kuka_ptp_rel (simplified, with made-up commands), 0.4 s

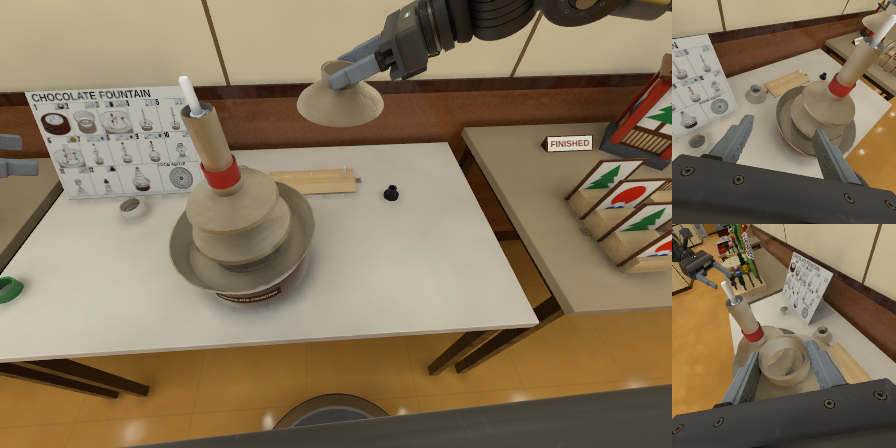R joints 121 41 -107 107 -22 18 -73, 566 -59 451, 25 83 -49, 96 -29 0, 56. L joints 87 87 -61 115 -58 24 -93, 490 408 390, 55 -61 -57, -74 -67 0, 73. Torso joints 671. Base. Camera 125 -7 641, 62 -6 -78, -9 -100 0

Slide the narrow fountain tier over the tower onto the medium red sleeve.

R: PTP_REL {A1 3.20, A2 -12.50, A3 5.27, A4 -9.38, A5 -0.60, A6 6.32, A7 4.90}
R: GRIP(45.7)
L: PTP_REL {A1 -0.01, A2 0.06, A3 -0.01, A4 -0.01, A5 0.03, A6 0.05, A7 -0.04}
